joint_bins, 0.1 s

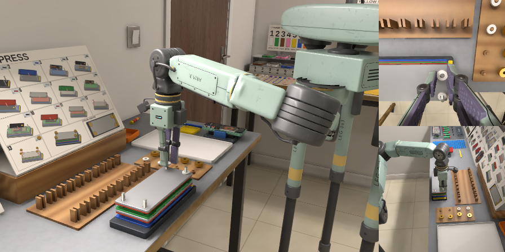R joints -38 105 75 118 70 96 -23, 593 -168 940, 0 0 -100, -87 -48 0, 18. Torso joints 618. Base. Camera 1034 572 1306, -54 -78 -31, -83 56 3

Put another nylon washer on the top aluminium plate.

128 128 129 129 129 127 128 25 128 128 128 128
